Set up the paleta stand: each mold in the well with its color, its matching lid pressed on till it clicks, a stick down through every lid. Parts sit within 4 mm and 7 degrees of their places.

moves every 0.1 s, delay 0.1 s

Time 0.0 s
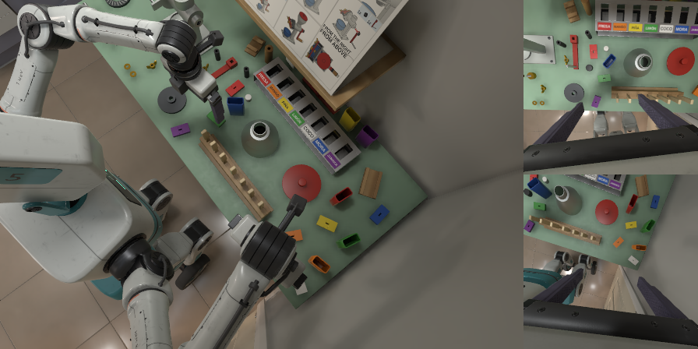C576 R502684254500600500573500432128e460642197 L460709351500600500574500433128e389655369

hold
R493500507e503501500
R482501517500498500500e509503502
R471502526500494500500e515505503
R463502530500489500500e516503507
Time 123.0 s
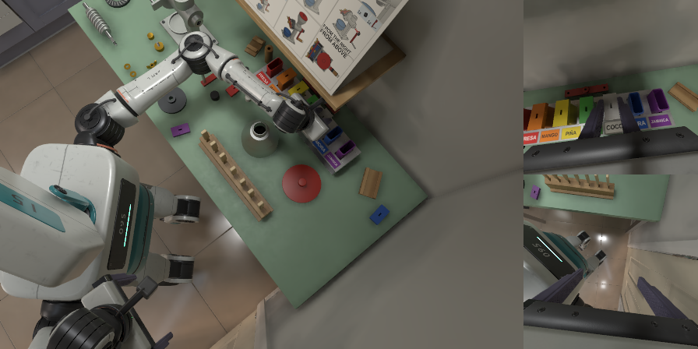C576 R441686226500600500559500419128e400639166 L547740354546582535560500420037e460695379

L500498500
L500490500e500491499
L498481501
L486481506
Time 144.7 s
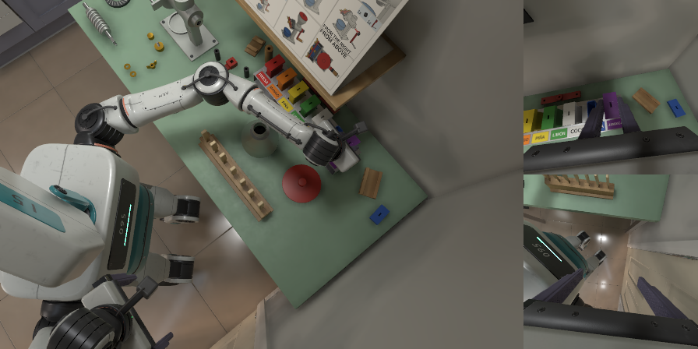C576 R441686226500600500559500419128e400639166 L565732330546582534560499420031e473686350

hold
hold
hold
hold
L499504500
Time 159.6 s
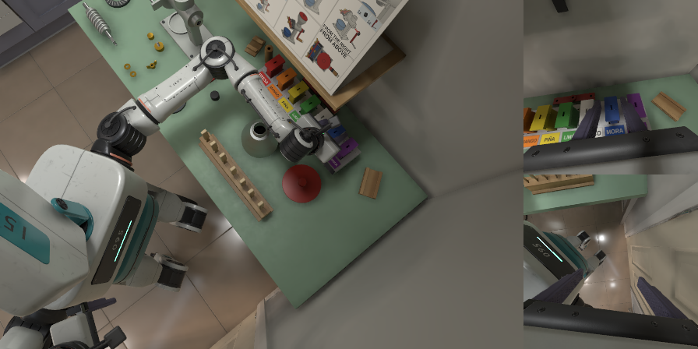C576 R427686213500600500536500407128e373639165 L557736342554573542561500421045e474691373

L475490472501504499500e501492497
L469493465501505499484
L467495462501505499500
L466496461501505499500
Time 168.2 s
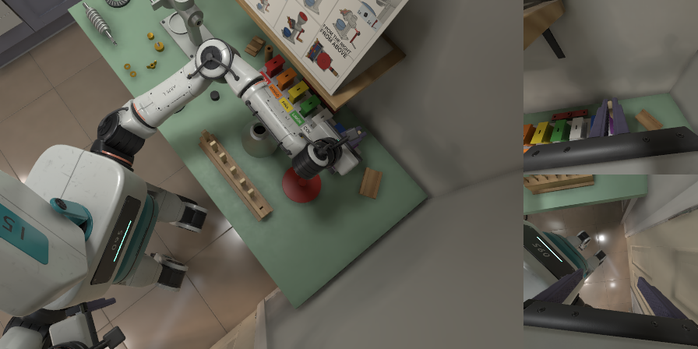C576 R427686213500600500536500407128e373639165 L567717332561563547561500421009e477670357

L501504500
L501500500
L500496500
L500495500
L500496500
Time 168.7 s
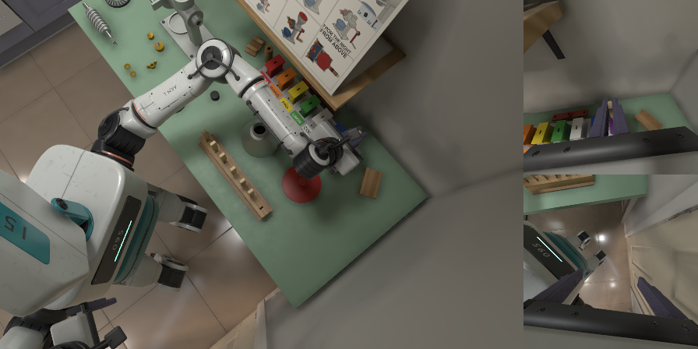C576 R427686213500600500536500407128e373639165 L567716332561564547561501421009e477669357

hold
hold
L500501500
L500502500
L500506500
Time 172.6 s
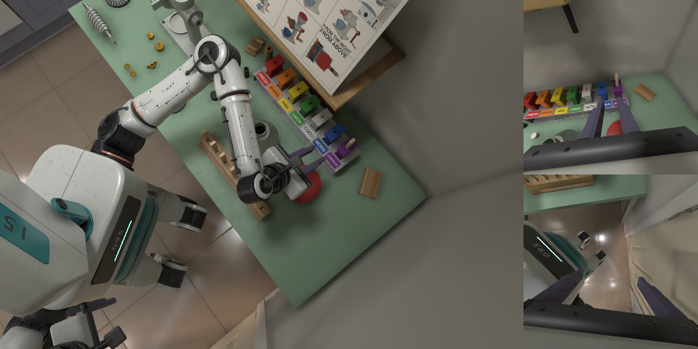C576 R427686213500600500536500407128e373639165 L535722317562563547561500420030e476668358

L453505478e495473474
L454505478e491467469
L454505478e488467465
L456506479e488473464
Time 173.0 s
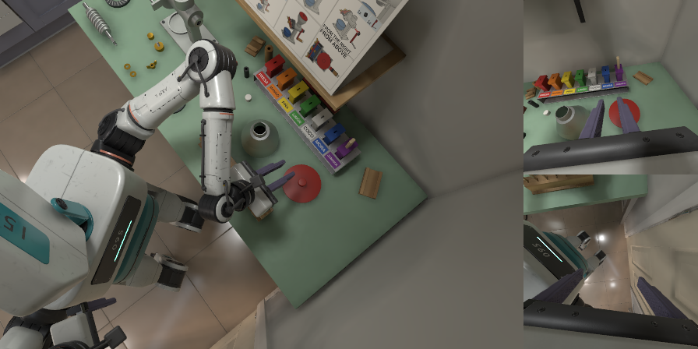C576 R427686213500600500536500407128e373639165 L512723307562563547561500420030e472653343

L460507481e488478465
L470508485499499502500e489483471
L481508491e493490480
L491505496e497497491
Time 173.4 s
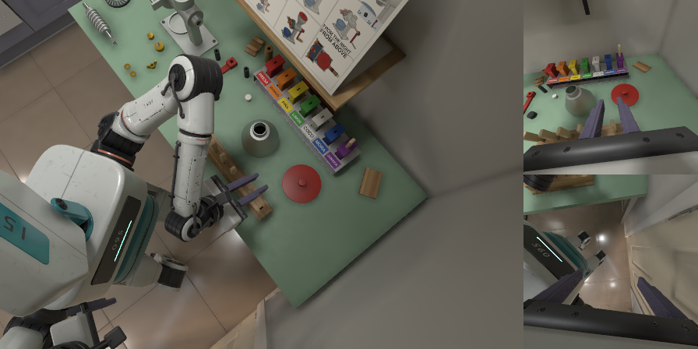C576 R427686213500600500536500407128e373639165 L497726299561564547561500421030e467646331

Le500501497
hold
hold
L501510499500500500500
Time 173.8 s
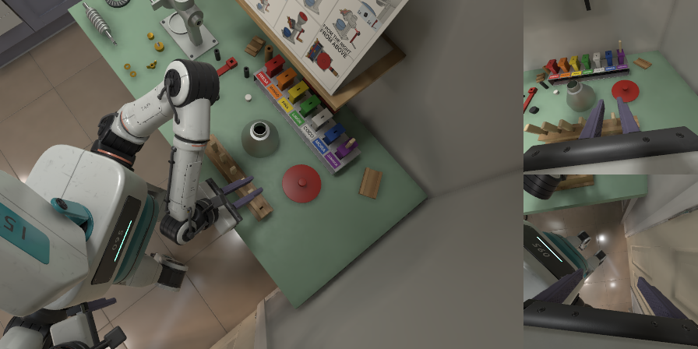C576 R427686213500600500536500407128e373639165 L496727299561564547561500421030e467645331

L501520499
L501526499
L501527498
L500522499
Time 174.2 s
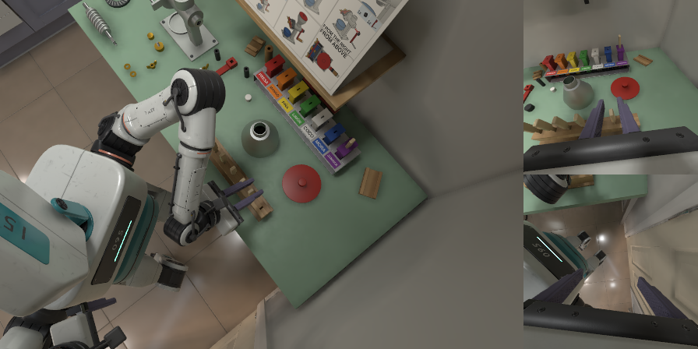C576 R427686213500600500536500407128e373639165 L496734299560564547562500421030e470649327

L500515499
L500508500
L500503500
hold
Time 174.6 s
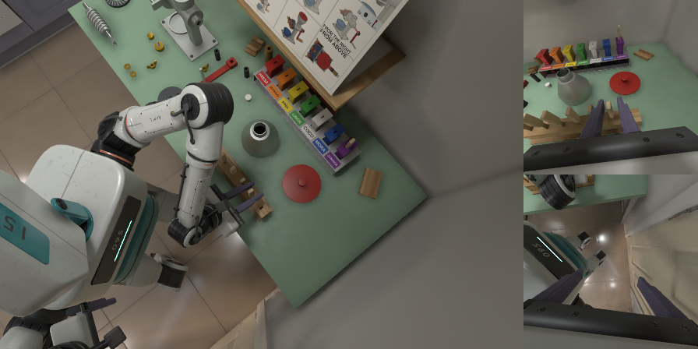C576 R427686213500600500536500407128e373639165 L496741298561564547562500421030e473652323

hold
L500500500500499500477
hold
L500500500500500500500
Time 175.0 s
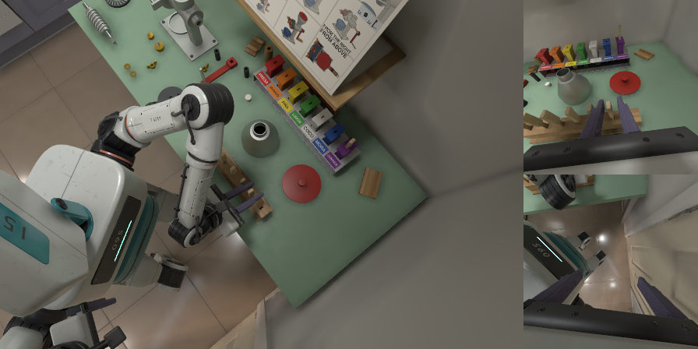C576 R427686213500600500536500407128e373639165 L496742298560564548562500422016e473652323

hold
hold
hold
L500498500500500500497
L500487500
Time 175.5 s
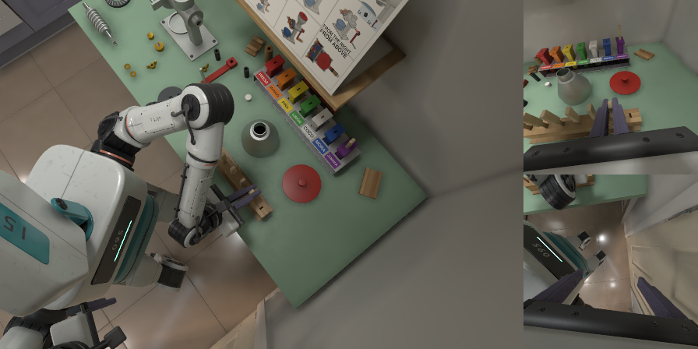C576 R427686213500600500536500407128e373639165 L496742298560564548562500421009e473652323

L500475500
L500472500
L501475501
L504480503
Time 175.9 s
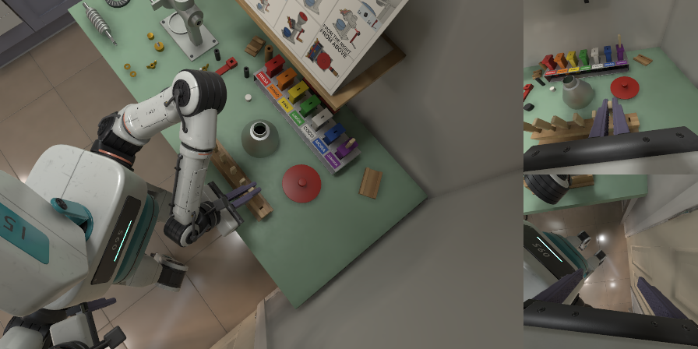C576 R427686213500600500536500407128e373639165 L496730298560564547562500421009e469648329

L508483506e492493513
L515485511
L521486516501501499500
L529488523
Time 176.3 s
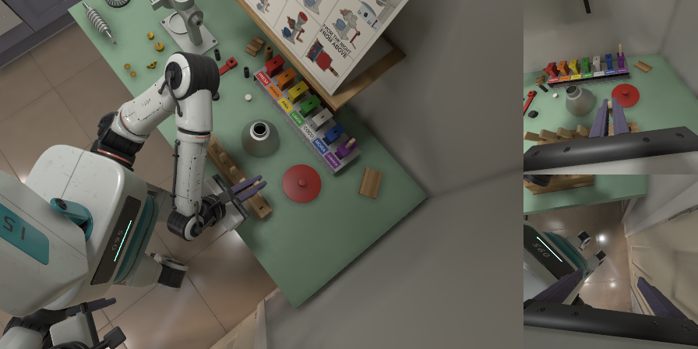C576 R427686213500600500536500407128e373639165 L501724302560564547562500421009e467646334

L536489528501501499500
L540490530500502499500
L541491529500502500500e494511535
L541492529500502500500
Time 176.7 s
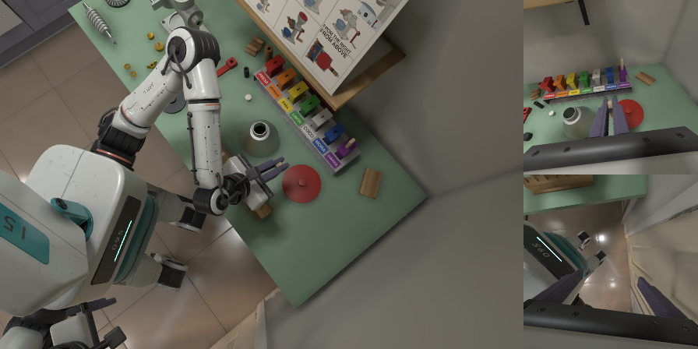C576 R427686213500600500536500407128e373639165 L517720314562564546560500420009e466650350

L542492528e501521530
L542493529e506528528
L541494531500499500500e505526523
L540494531e504523518
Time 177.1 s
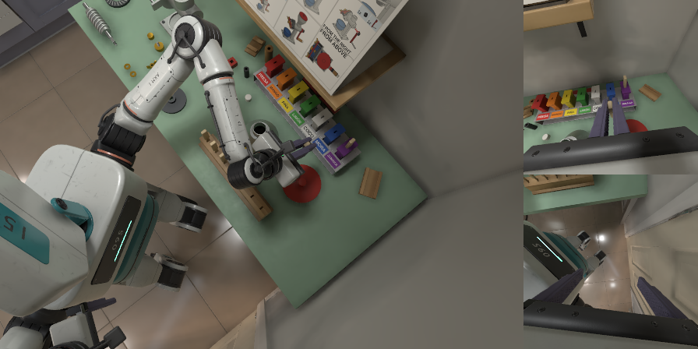C576 R427686213500600500536500407128e373639165 L535717327562564545559500419009e466658363

L540495530e504522514
L538496528500499499500e506522510
L534497525e505517506
L525500519
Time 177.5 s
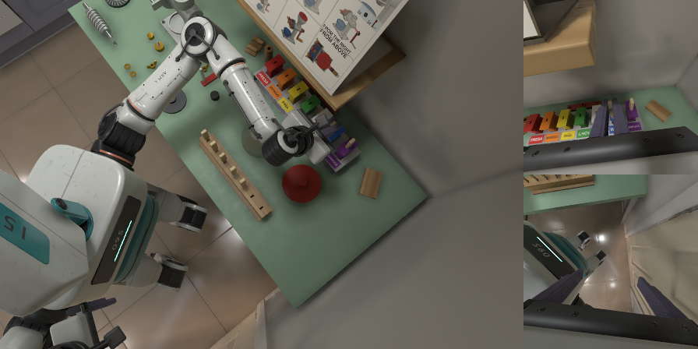C576 R427686213500600500536500407128e373639165 L554715341560565546561500421009e469670370

L516502512
L508501505
hold
L500500499
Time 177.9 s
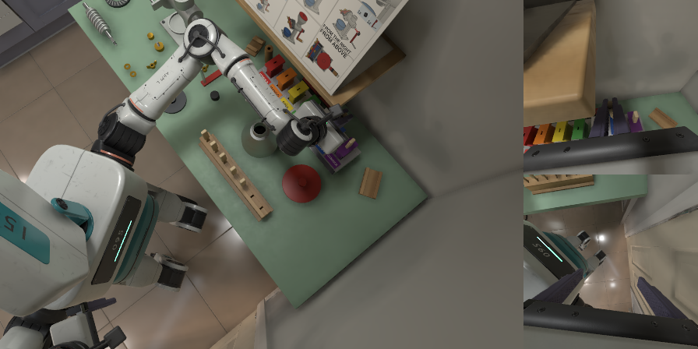C576 R427686213500600500536500407128e373639165 L558715344561564546561500421009e469671371

hold
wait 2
L500501499
L501503499
L501507499
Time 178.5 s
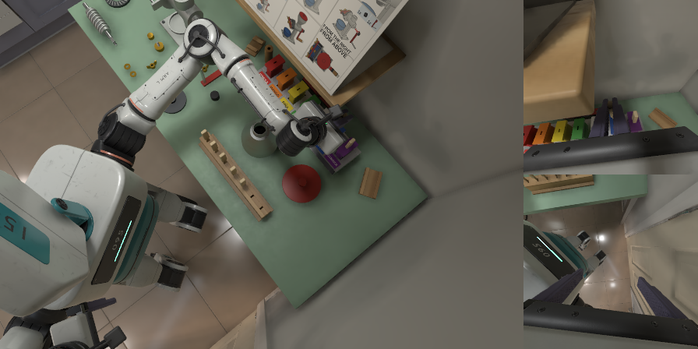C576 R427686213500600500536500407128e373639165 L558715344561564546561500420009e469671371

L500509500
L500506500
hold
hold
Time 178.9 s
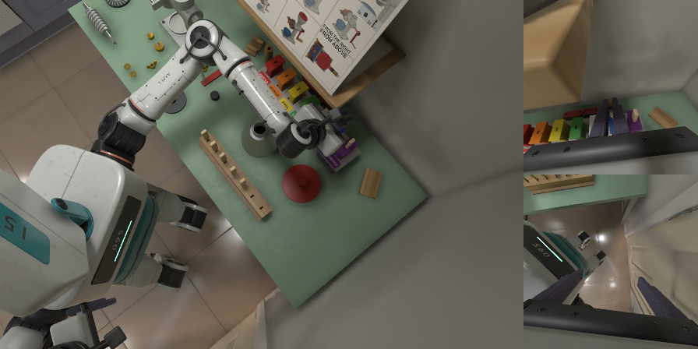C576 R427686213500600500536500407128e373639165 L559718344561564546561500420009e470672370

L500510500
L500520500e504513503
L500525500
L500524500
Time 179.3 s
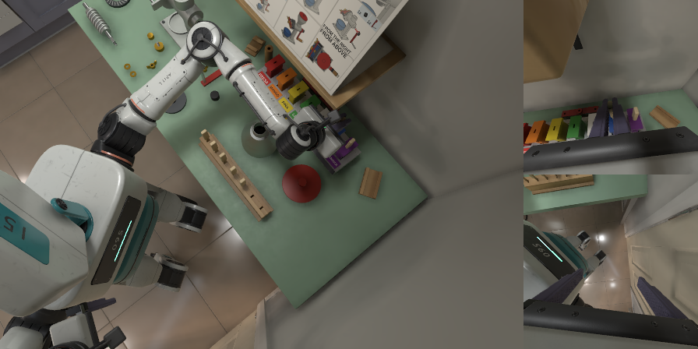C576 R427686213500600500536500407128e373639165 L559723344561564546561500420009e471675371

L500520500
L500516500500500500515
L500509500
hold
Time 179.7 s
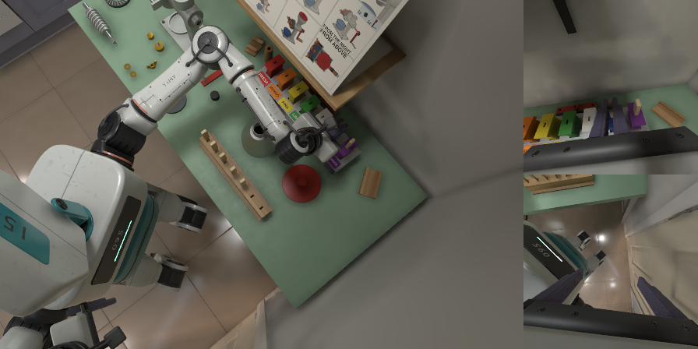C576 R427686213500600500536500407128e373639165 L559732344561564547561500421009e472679371

hold
hold
L500500500
L500498500
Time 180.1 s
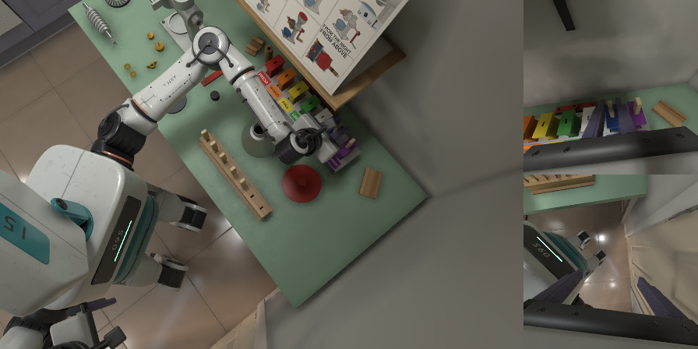C576 R427686213500600500536500407128e373639165 L559732344561564547561500420024e472679371

L500487500
L499476500
L498473499
L496477497
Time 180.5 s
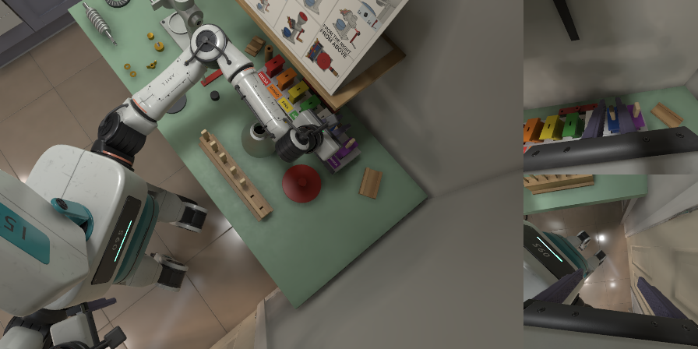C576 R427686213500600500536500407128e373639165 L558725344561564546561500420024e471677372

L485485491500501500500e496491500
L473493483500502500500e495492502
L464499477500502500500e496494501
L459503474500502500506
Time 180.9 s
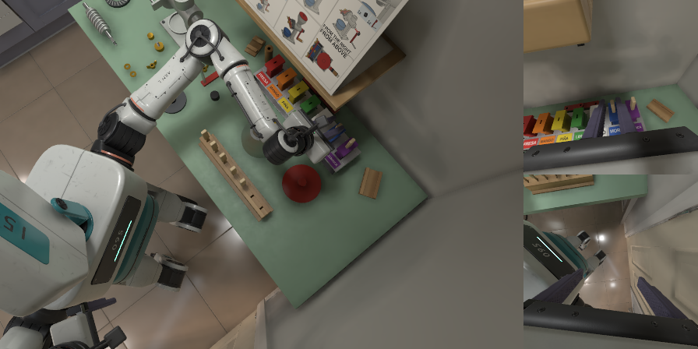C576 R427686213500600500536500407128e373639165 L548720337562564545558500419024e469673372

L457504473500502500500
L456505474500502501500
L455505475
L454506476e505486484
